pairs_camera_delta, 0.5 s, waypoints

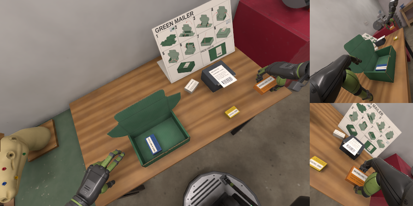R 478 -82 659, 16 45 88, -51 -72 46, 45, tips 15 16 124, 24 76 125, 7 76 125, -10 43 56, -22 42 51. L -141 240 560, 35 -3 94, -27 95 13, 96, tips 15 12 123, 24 -105 125, 7 -106 125, -10 -41 66, -21 -40 60. Base. Camera 729, -17 -45 -88

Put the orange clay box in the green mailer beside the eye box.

R: position x=-92 y=+34 z=-7 rotation rx=-5.4 ry=-14.0 rz=-27.6 grip=-15 thumb thumb_x=+1 thumb_y=+13 thumb_z=-2 index index_x=-1 index_y=-7 index_z=-1 middle middle_x=+0 middle_y=-7 middle_z=-2 ring ring_x=+0 ring_y=+0 ring_z=+0 little little_x=+0 little_y=+0 little_z=+0 | L: position x=+0 y=+0 z=+0 rotation rx=+0.0 ry=+0.1 rz=-0.1 thumb thumb_x=+0 thumb_y=+0 thumb_z=+0 index index_x=+0 index_y=-1 index_z=+0 middle middle_x=+0 middle_y=+0 middle_z=+0 ring ring_x=+0 ring_y=+0 ring_z=+0 little little_x=+0 little_y=+0 little_z=+0 | base forward=+0 left=+0 turn_left=+0.0
